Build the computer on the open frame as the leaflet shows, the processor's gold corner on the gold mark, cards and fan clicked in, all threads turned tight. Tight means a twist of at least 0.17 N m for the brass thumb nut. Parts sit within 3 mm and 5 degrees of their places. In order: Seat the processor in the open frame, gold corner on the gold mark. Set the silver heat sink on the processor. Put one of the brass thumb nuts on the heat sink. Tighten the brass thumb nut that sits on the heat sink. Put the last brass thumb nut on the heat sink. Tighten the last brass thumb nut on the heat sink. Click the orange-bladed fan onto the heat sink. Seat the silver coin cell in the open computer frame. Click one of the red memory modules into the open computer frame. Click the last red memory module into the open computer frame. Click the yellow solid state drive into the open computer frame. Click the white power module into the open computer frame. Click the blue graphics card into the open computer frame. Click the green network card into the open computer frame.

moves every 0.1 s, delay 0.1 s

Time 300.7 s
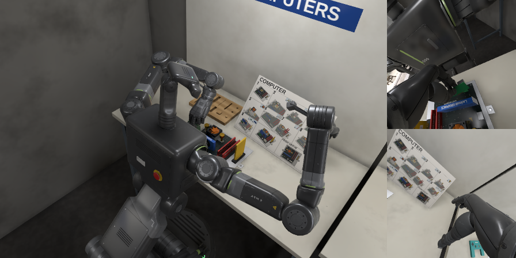C544 R608694438500600500568500573096t515488623i521606624m504606625r487607622l472604602e582705372 L502743511491600500557505582000t515458623i523448625m506448624r490457556l478458551e462700576

L491535488499511501500e516519496
L496527495t506457471i493525486
L498515499
hold
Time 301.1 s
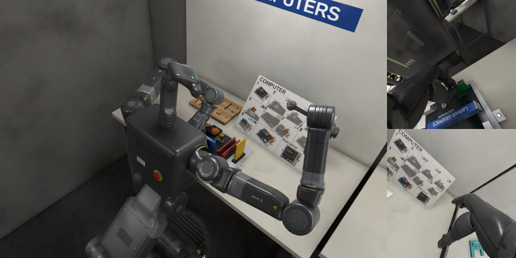C544 R608694438500600500568500573096t515488623i521606624m504606625r487607622l472604602e582705372 L499756506490599501568506573000t515458623i524448625m506448624r490457556l478458551e468707574

hold
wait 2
L499499501
L500499501
hold
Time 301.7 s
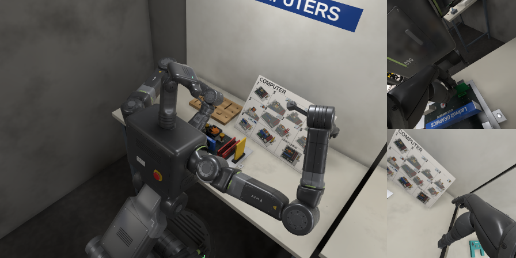C544 R608694438500600500568500573096t515488623i521606624m504606625r487607622l472604602e582705372 L499757506490599501567506574000t515458623i524449625m506448624r490457556l478458551e468708574

hold
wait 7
L499502500
L499504500
L500505500500499501500
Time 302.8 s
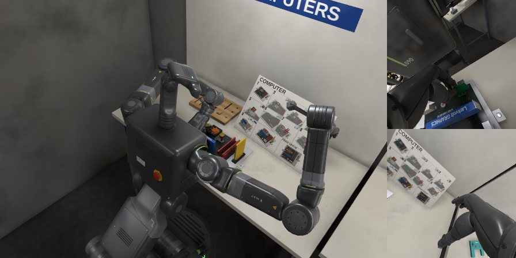C544 R608694438500600500568500573096t515488623i521606624m504606625r487607622l472604602e582705372 L499757506490599501567506574000t515458623i524449625m506448624r490457556l478458551e469708574

L500505500
L499504500
L499503500
L499502500
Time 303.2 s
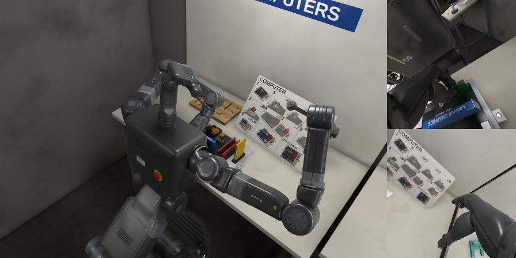C544 R608694438500600500568500573096t515488623i521606624m504606625r487607622l472604602e582705372 L499759506489599501567507574000t515458623i524449625m506448624r490457556l478458551e469709574

L499502500
L499502500
L499503500
L499503501
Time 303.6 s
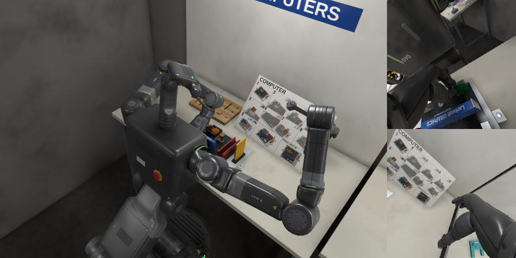C544 R608694438500600500568500573096t515488623i521606624m504606625r487607622l472604602e582705372 L499761506489599501567507574000t515458623i524449625m506448624r490457556l478458551e469710574

L499503501
L499501501t507458472m498521486
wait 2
L499503501
L499505501
L500507502
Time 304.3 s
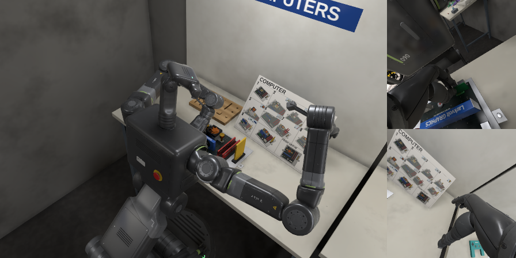C544 R608694438500600500568500573096t515488623i521606624m504606625r487607622l472604602e582705372 L499761506489599500567507574000t515458623i524449625m506448624r490457556l478458551e469711574

L500509502
L500511502t508456469
L500512502
hold
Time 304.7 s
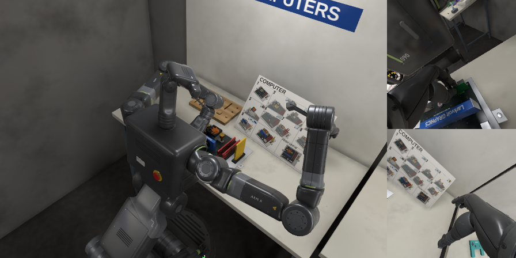C544 R608694438500600500568500573096t515488623i521606624m504606625r487607622l472604602e582705372 L499762506489599500567507574000t515457623i524448625m506448624r490457556l478458551e469711574

hold
L499505502
L499499502t505465480i494519491m499516491e500496500
L499499501t502487495i498507497m500506497
L499499501t500501500i499500500m500500499
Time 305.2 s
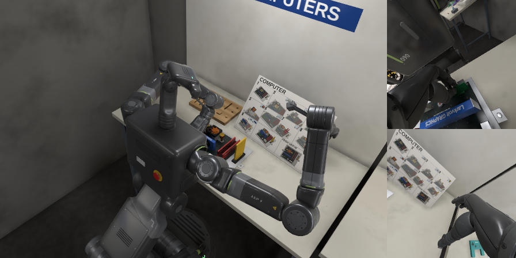C544 R608694438500600500568500573096t515488623i521606624m504606625r487607622l472604602e582706372 L499762506489599500567507574000t515458623i525448626m506447624r490457556l478458551e469711574

Lt500501500i499499500m500499500
Lt500501500i500499500m500499500
Lt500501499i500498499m500499499
Lt500505500i500493500m500495500r500501501l500501501
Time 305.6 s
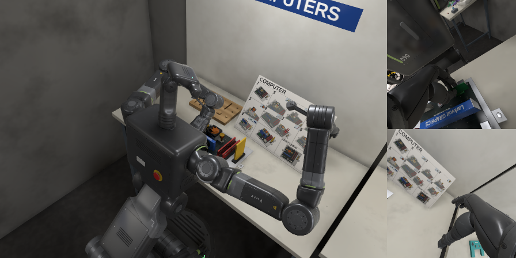C544 R608694438500600500568500573096t515488623i521606624m504606625r487607622l472604602e582705372 L499762506489599501567507574000t515460624i524446626m506445624r490457556l478458551e469710574

Lt500507500i500492499m500493500r500501502l500500503
Lt500506501m500494501r500502506l500501504
Li500498500m500498501r500501504l501503504
Lr500502506l501502504
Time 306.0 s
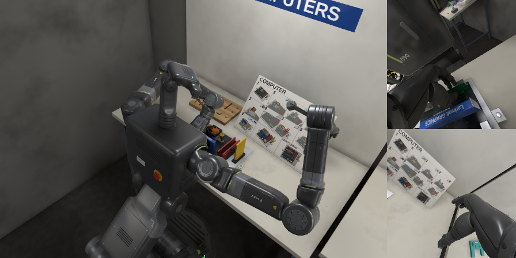C544 R608694438500600500568500573096t515488623i521606624m504606625r487607622l472604602e582705372 L499762506489599501567507574014t515467624i524438625m506438625r490459560l478459555e469710574

Lr500501505l501501504
Lr500501503
Lr500500502
hold
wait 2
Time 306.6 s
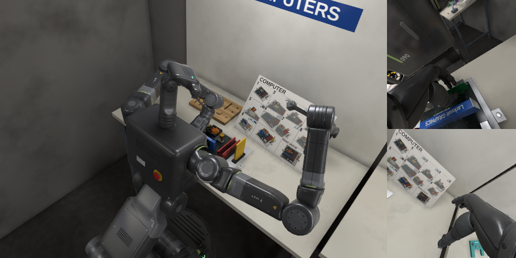C544 R608694438500600500568500573096t515488623i521606624m504606625r487607622l472604602e582705372 L499762506489599501567507574014t515468624i524438625m506438625r490460566l479461559e469710574

hold
hold
L498500500
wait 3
L499486500500499500500
L499474500500497500500
L499472501500490499500
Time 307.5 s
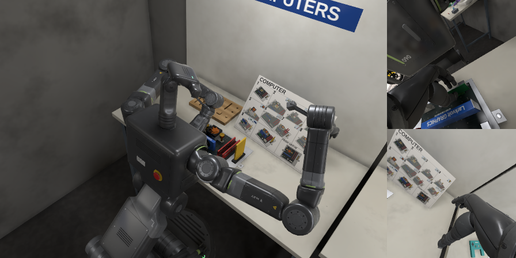C544 R608694438500600500568500573096t515488623i521606624m504606625r487607622l472604602e582705372 L499758506489599501566507575014t515468624i524438625m506438625r490460566l479461559e469710574

L499480501500482499500e480487507
L499482501500475499500e472487509
L499482501500471499500t500504500i499497500m500497500e468486508
L498482500500470498500t500509500i499492500m500491500
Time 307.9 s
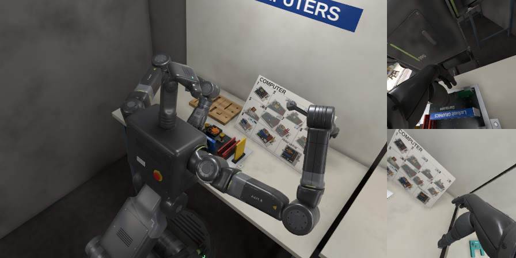C544 R608694438500600500568500573096t515488623i521606624m504606625r487607622l472604602e582706372 L499750506490599498543506590015t515468624i524438625m506438625r490460566l479461559e461704577

L498483500500470498500t500514500i500487500m500486500
L498483500501469498500t500517500i500484500m500484500
L499484501501469499500t500515500i500486500m500486500e463484502
L499484501501469499500
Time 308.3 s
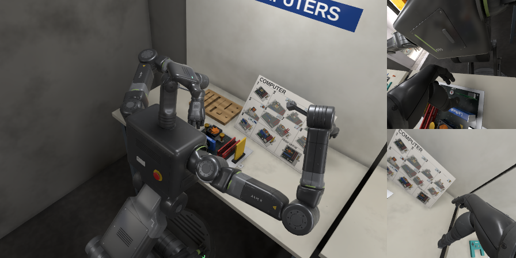C544 R608694438500600500568500573096t515488623i521606624m504606625r487607622l472604602e582706372 L499743506494600496501504600048t515484624i524422626m506422625r490460566l479461559e446699579

L499484500501469499500
L498484500501469499500
L498485500501470499500e469481493
L499484501501469499500
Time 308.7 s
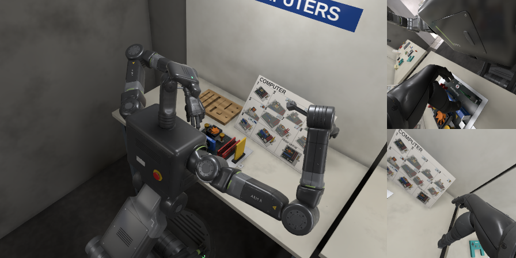C544 R608694438500600500568500573096t515488623i521606624m504606625r487607622l472604602e582705372 L499737506497600496458503591060t515491624i523416625m506416625r490460566l479461559e433693578

L499484500502469499500
L499483500502469500500
L499483500501469500500
L499482501501469500500e483470482
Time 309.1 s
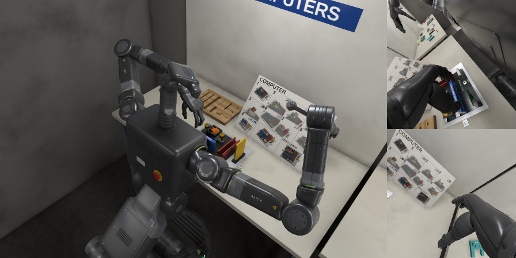C544 R608694438500600500568500573096t515488623i521606624m504606625r487607622l472604602e582706372 L499730506500600498424501564060t515491624i523416625m506416625r490460566l479461559e422683574

L500481501501471501500
L500482501501474501500
L500485501501479501500
L500491501501487500500e501489493
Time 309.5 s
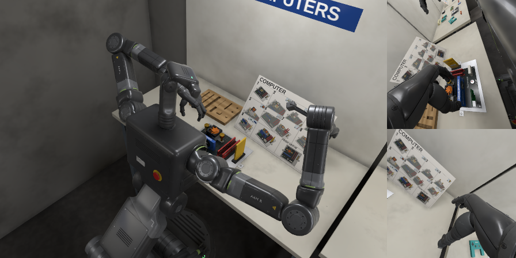C544 R608694438500600500568500573096t515488623i521606624m504606625r487607622l472604602e582706372 L499723506500600499405500530060t515491624i523416625m506416625r490460566l479461559e417672567

L500496501e503497499
Le502501501
hold
hold
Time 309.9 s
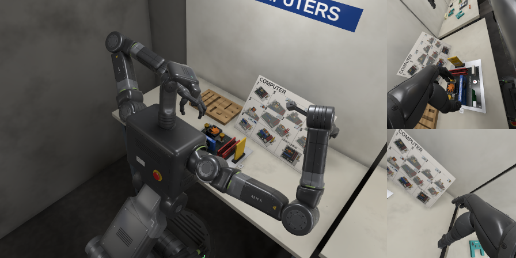C544 R608694438500600500568500573096t515488623i521606624m504606625r487607622l472604602e582706372 L499721506500600500403500523060t515491624i523416625m506416625r490460566l479461559e417669565

hold
hold
hold
hold
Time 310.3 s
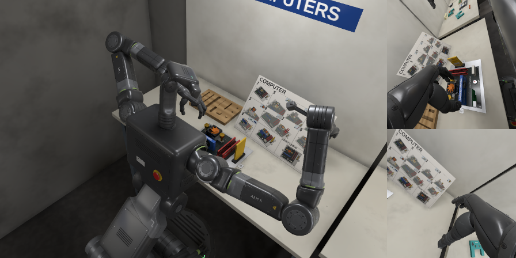C544 R608694438500600500568500573096t515488623i521606624m504606625r487607622l472604602e582706372 L499721506500600500403500523060t515491624i523416625m506416625r490460566l479461559e417669565

hold
hold
hold
hold
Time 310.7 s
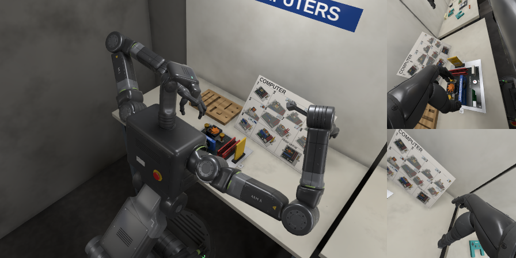C544 R608694438500600500568500573096t515488623i521606624m504606625r487607622l472604602e582706372 L499721506500600500403500523060t515491624i523416625m506416625r490460566l479461559e417669565

done
